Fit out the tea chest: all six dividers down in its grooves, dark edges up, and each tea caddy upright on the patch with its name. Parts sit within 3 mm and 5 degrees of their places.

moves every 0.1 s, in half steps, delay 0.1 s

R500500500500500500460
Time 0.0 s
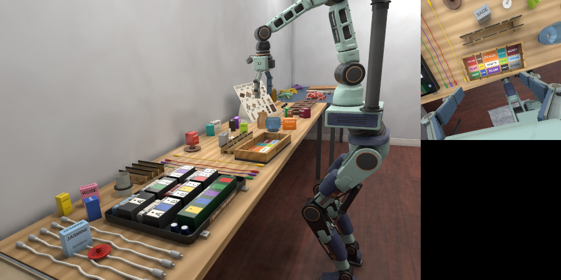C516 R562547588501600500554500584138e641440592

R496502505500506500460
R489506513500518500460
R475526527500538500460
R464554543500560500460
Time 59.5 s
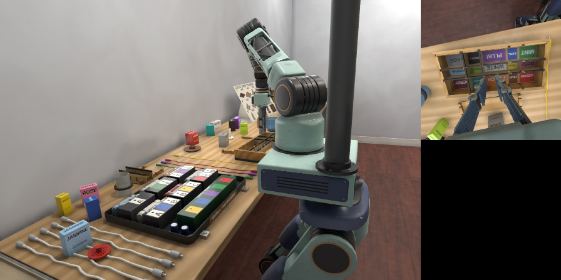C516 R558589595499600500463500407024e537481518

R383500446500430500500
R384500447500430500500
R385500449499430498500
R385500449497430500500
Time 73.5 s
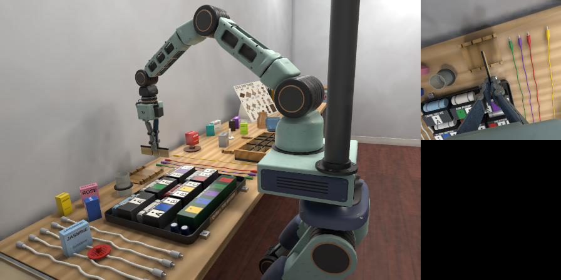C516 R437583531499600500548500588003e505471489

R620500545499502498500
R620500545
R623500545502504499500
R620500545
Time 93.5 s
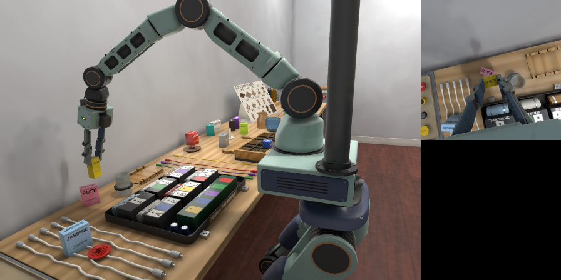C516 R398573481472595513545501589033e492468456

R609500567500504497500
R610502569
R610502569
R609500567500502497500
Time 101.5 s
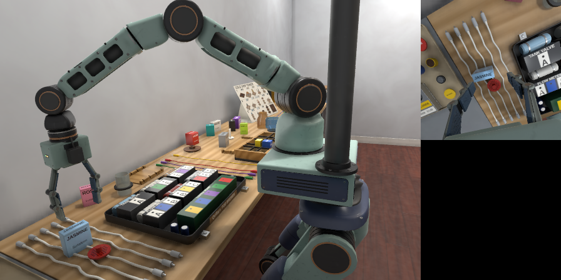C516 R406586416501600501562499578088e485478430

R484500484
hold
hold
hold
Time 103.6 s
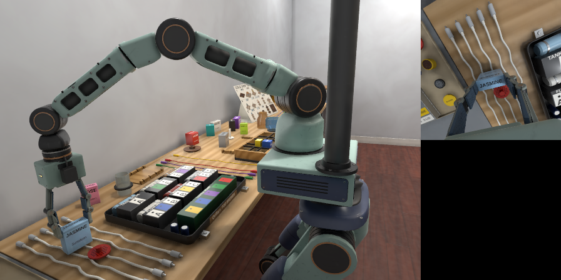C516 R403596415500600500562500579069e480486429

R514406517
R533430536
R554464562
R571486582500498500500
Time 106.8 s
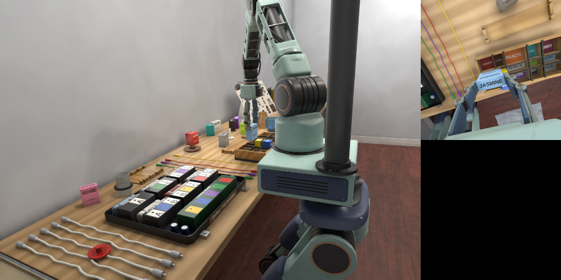C516 R546576572499600499555502583069e546458499

R584500595
R575500584503498498500
R552500559
R531500537
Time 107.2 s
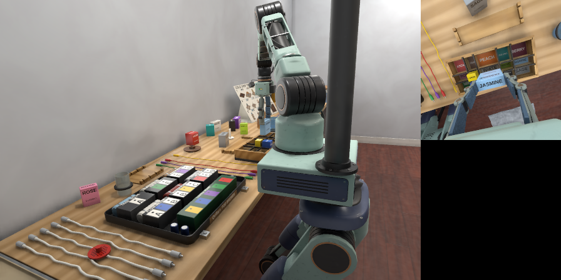C516 R564576592499600499554502584069e554471514

R514500517
hold
hold
hold
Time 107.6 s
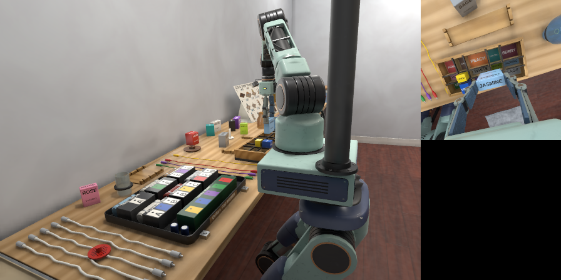C516 R569576597500600500554500584069e556475517

hold
B500496500
B500488500
B500480500
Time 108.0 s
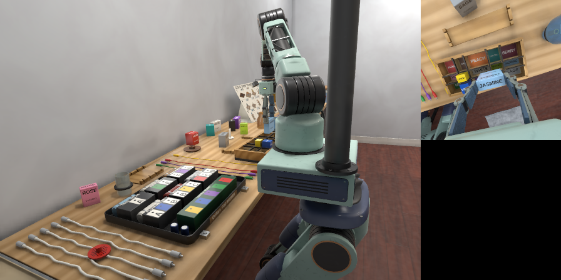C516 R569576598500600500554500584069e556474517

R501500502498500501500 B500474500
B500470500
B501469500
B501471500
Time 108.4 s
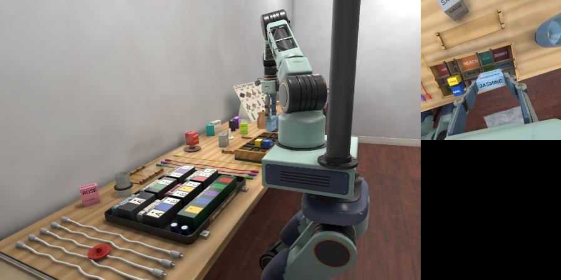C516 R574576607500600500554501584069e561474526

B500475500
B500480500
B500487500
hold
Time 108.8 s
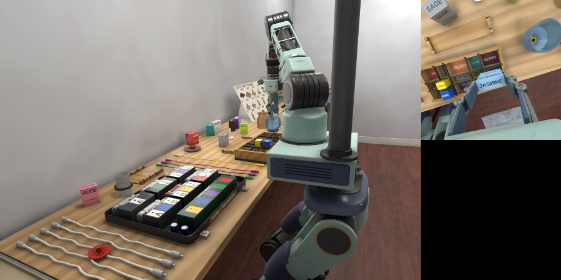C516 R579576617500600499554501584069e567475536

hold
R499502498 B500500500
R500518500
R503536500
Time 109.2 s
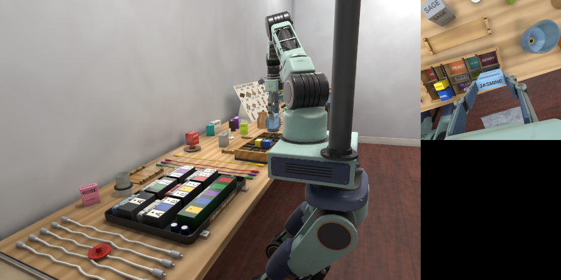C516 R579576618500600500554501584069e567475538

R502548499
R500550500
R500548500
R500544500
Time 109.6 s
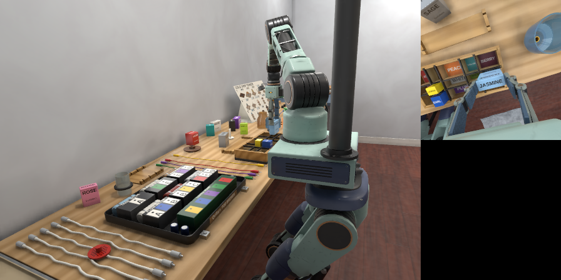C516 R580585618500600499554501584069e567478540

R500540500
R500536500
R500526497
R500514500500500500511
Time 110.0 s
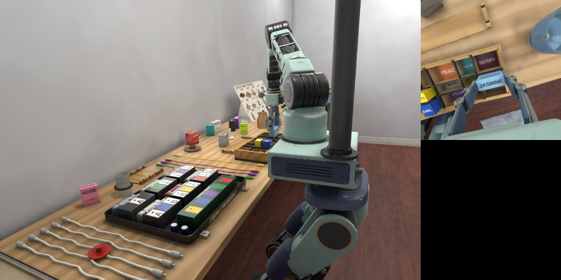C516 R580594618500600499554501584069e568482543

R500506500
hold
hold
R500498500
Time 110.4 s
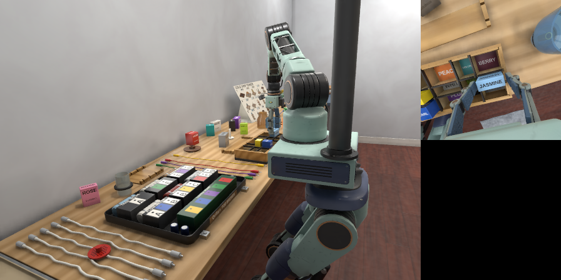C516 R580596618500600499554501584080e568483543

R500484500
R500468500500500500508
R494458499
R484460502
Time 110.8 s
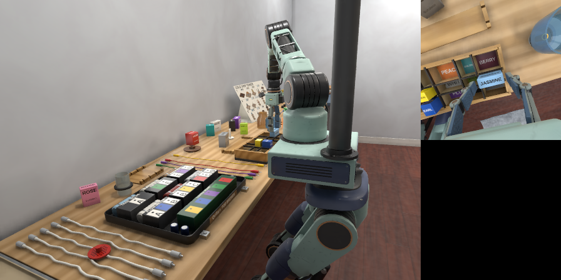C516 R580592618500600499554501584085e568482542

R459476505500496500500
R433492509500492500500
R400500512500490500500
R381500516500488500500
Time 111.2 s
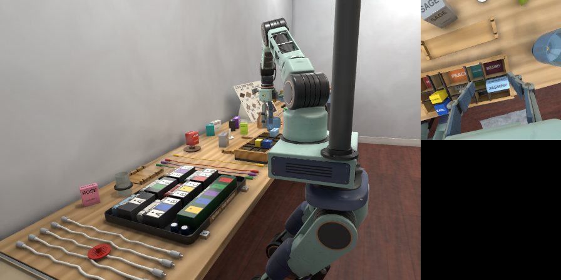C516 R569587620500600499551501586088e564479541

R373500514500486500500
R371502515500486500500
R371500515500486500500
R373500514501488502500
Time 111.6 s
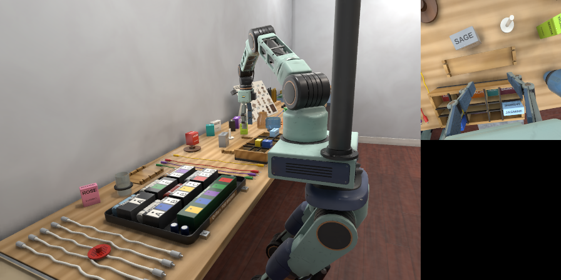C516 R541587623500600499542501591088e552485542

R382500513503488500500
R395502511502488499500
R425502509500492500500
R453502506501496502500
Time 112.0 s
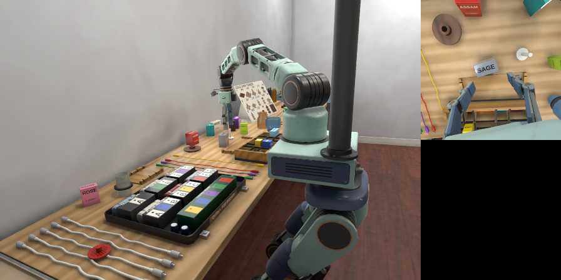C516 R517587626501600500534500594088e541495544

R481500504
hold
hold
hold
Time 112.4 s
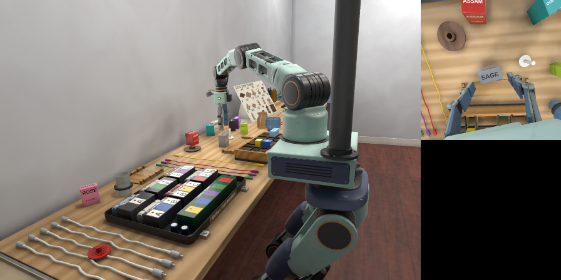C516 R513588627501600500533500594088e538500545

hold
R494514499498498501500
R490532500
R493546500
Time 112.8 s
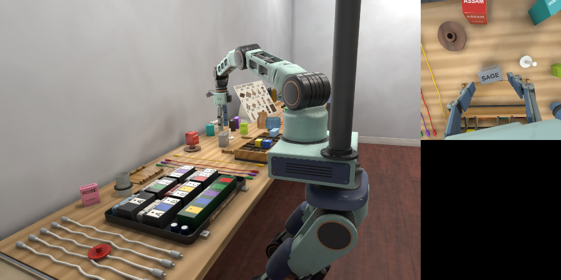C516 R512590627500600500532500595088e538500545

R498548501
R500540500
R500528500500500500474
R500512500
